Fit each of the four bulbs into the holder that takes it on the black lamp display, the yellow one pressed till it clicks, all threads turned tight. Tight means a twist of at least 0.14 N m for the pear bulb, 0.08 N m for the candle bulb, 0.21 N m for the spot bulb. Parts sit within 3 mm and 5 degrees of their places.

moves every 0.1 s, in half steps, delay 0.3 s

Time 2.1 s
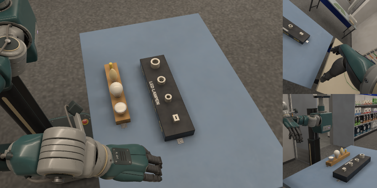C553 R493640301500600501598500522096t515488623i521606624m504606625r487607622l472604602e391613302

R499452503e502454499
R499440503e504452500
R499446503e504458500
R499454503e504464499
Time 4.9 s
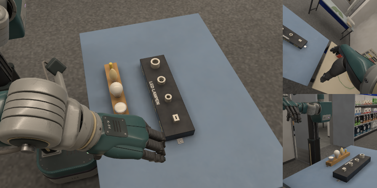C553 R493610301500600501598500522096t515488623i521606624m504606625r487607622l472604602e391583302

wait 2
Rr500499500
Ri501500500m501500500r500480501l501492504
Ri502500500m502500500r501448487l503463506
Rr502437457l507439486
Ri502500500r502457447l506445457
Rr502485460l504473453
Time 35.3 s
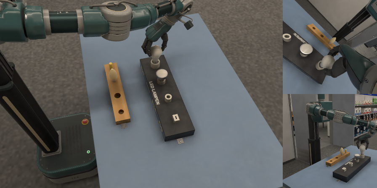C553 R514683444498600499408498462047t514515624i524577625m507578625r490543556l478542551e480614406

R496502500500524500500t503515498m499492498
R496502500500552500500
R496502500500580498500e511508439
R496500500500600498500
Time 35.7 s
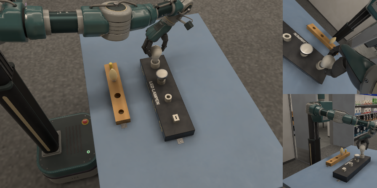C553 R515683444498600499408498462046t514516624i523577625m507578625r490543556l478542551e479614406

R496498498502612498500e509508376
R494498498502616498500
R494496500500616498500
R496494500500614498500e483496376
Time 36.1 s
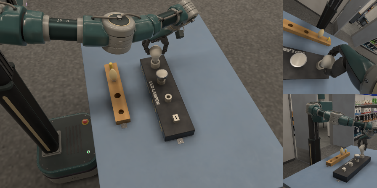C553 R515683445499600499401499512046t516516624i523577625m506577625r490543556l478542551e481616394

R496494500502612498500
R496494502502610498500e477478404
R496494502502596500500e483464431
R496494502502578500500
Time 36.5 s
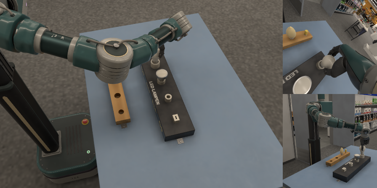C553 R515683444500600499441501581046t515516624i523577625m506577625r490543556l478542551e480617367

R496496502502568500500e496456474
R496496502502564498500
R494494502500560500500e504452498
R494494502500556500500t501515498m501493499
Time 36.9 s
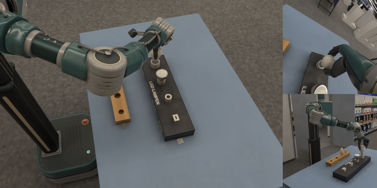C553 R515683444499600499511501599046t515516624i523577626m506577625r490543556l478542551e476610353

R494496502500556500500
R494496502500562500500
R496496502500574500500
R496496504500586498500e506532525
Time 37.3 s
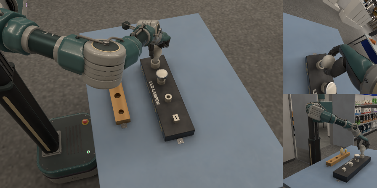C553 R515683444500600500551500586046t515516624i524577626m506578625r490543556l478542551e477602351

R496496504500598498500
R498496504498608500500e517534565
R498496502498614500500e520532586
R498496502498614500500
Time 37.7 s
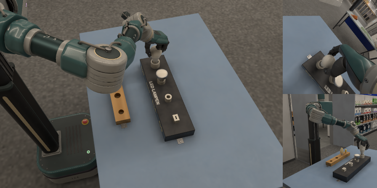C553 R515683444500600500588500547046t515517624i524578626m507578626r490543556l478542551e477608353

R498496502498614498500e511532597
R498494502498616500500
R498494502498614500500e499524594
R498496502500612500500e501494588
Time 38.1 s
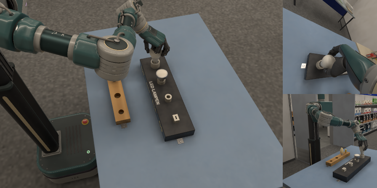C553 R515683444499600500598501479046t515516624i524578626m507578626r490543556l478542551e480615368

R498496502498590498500e501484570
R498494502498560500500
R498494500500532500500
hold
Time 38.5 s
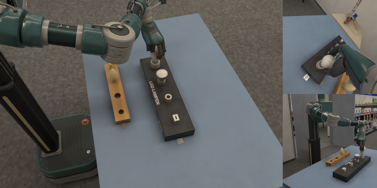C553 R515684444500600501544501410046t515516624i524577626m507578626r490543556l478542551e481619387

hold
Rt501513498i499492499
R498492502t500505499i499497499m500497499
Rt500499500i500501500m500501500
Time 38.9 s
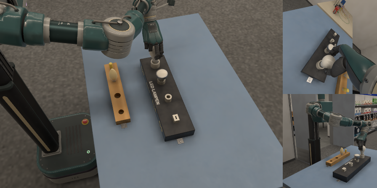C553 R515684444500600500525500403046t515516624i524577626m507577626r490543556l478542551e481619393

R498494502500496500500
R496496502500476500500t500499500i500502500m500502500
R496498500500452500500t500499500i500502500m500502500
R498500500500422500500t500496500i500504500m500504500e510472453
R498500500500400500500t500495500i500504500m500505500r500499502l500499501
R496500500500390500500t500497500m500503500r500498506l500499504e506462424
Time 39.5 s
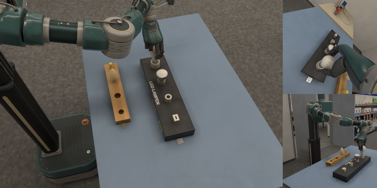C553 R515683444500600500527500404051t515513624i524579626m507579626r490543556l478542551e481619392

R496500502500388500500t500499500r500498505l500498504
R496500502500388500500m500500499r500497505l501498506e493468409
R496500502500388500500t500501500r500498504
R498498502502388500500l501499504e482466412
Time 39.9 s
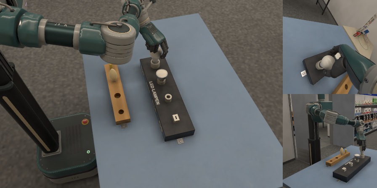C553 R515683444500600500577500436059t515509624i524583626m507584626r490542557l478542551e482612379

R498500502502390502500
R498498502502400502500r500501501e486462449
R496500502502412500500r500501501e494454475
R498498502502424500500r500501501
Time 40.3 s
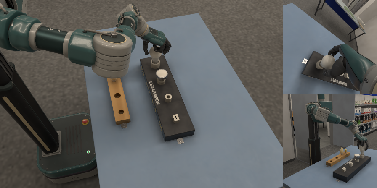C553 R515683444500600499598500522059t515510624i524584626m507584625r490539564l478539558e480605361

R500498502502440500500r500501501e503446512
R502496502502454500500
R502498502502460500500e503482512
R500498502502460500500e499524492
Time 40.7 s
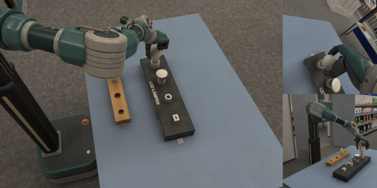C553 R514683444500600499563501578059t515510624i524584626m507584625r490540565l479539559e478596355

R498500502500458500500e496560478
R496500502500450500500e490590473
R496500502500438500500e491602489
R496498500500430500500e491596507
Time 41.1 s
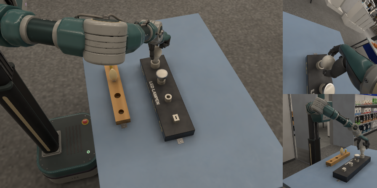C553 R515683445500600500536500593059t515510624i524584626m507584625r490540566l479539559e479592357

R498500502500418500500
R498500502500404498500
R498498504500392498500
R498498502500388500500
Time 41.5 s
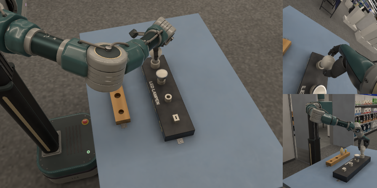C553 R515683444499600500495500600059t515510624i524584626m507584625r490540566l479539559e477610354

R496500502498386500500
R496500502498386500500e510488637
R498498502498386498500
R500494500498388498500e493480622
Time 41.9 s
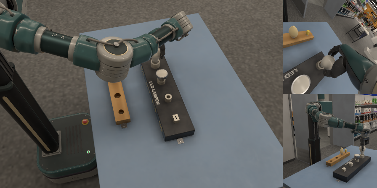C553 R515683444500600501436499577059t515510624i524584626m507584625r490540566l479539559e481617372

R498496500496406498500
R500496500496434498500
R500498498496462498500
hold
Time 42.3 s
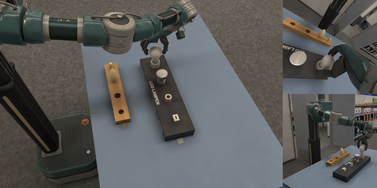C553 R514683445499600502400499496059t515510624i524584626m507584625r490540566l479539559e481615396

hold
R496498500
Rt500505500i500496500m500495500
hold
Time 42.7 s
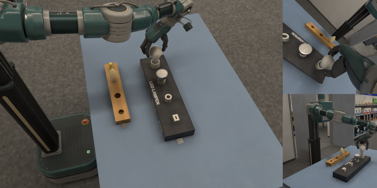C553 R514683445499600501406499465059t515510624i524584626m507584625r490540566l479539559e480614404

Ri500495500m500495500
Rt500499500i500495500m500495500
Ri500495500m500495500
Ri500495500m500501500
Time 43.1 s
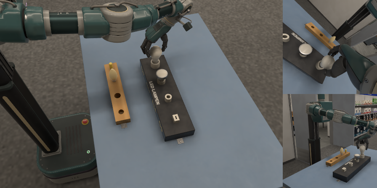C553 R514683444499600500406499465053t515512625i524581626m507581625r490540566l479539559e480614404

Rt500505500i500498500m500499500
Rt501512499i499496499m500496499r500500498l500501498
Rt501518498i499493499m500492499r500500497l501500497
Rt501516498i499492499l501501497
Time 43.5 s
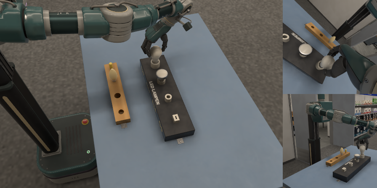C553 R514683444499600500406499465051t515511625i524577626m507578625r490540566l479539559e480614404

R496498502500514500500t501516497i499490498m500491498r500500497l501501498
R496498502500538500500r500500497l501500498
R496498500500566498500t501516498l500500498
R496498500500592498500r500500497l500500498e512504423
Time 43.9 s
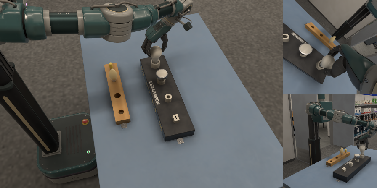C553 R514683445499600500406499466047t515515624i524577626m507577625r490540563l479540556e480614404

R498498500500608500500
R498498500502612500500i499491499r500501497l500501498
R498498500502612498500e493506375
R498498500500612498500
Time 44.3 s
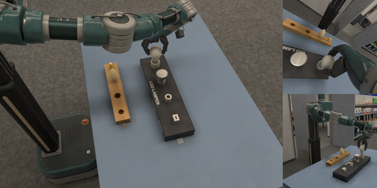C553 R514683445500600500402500518047t515514624i524576625m507577625r490540560l479540554e482615394

R498498500500612500500r500501498l500501498e480490390
R498498500502610500500
R496498500502598498500e484462425
R496498500502578498500r499502499e493450455
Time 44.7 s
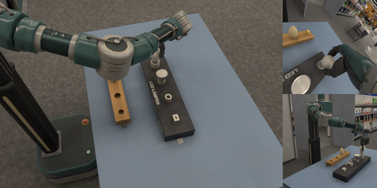C553 R515683445500600499445501583047t514514624i524576625m507577625r490541557l478541552e480616369

R498498500500564498500
R498498500500560498500
R496498502500556498500
R496498502500552500500e507450513
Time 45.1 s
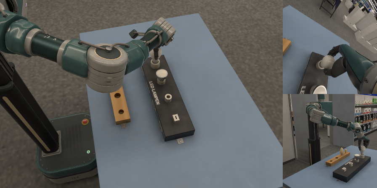C553 R515683444499600500507500600047t514515624i524577625m507577625r490543556l478542551e477609354

R496498500500550500500
R494498502498548500500
R494500500498552500500t503516498m499491498
R496500500498568500500e500534502
